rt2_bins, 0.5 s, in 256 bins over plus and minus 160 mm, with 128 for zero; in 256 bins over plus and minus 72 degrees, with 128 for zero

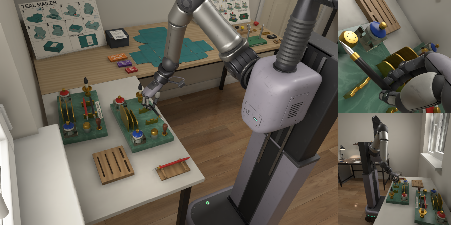R 330 -342 100, -2 0 -100, 98 18 -2, 5, tips 13 30 104, 20 48 105, 6 48 105, -9 36 47. Base. Camera 686 493 854, -35 -67 -65, -90 42 6

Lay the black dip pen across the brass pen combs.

0 124 119 111 128 127 115 255 128 128 128 128 128 128 128 128 128 128 128 128 128 128 128
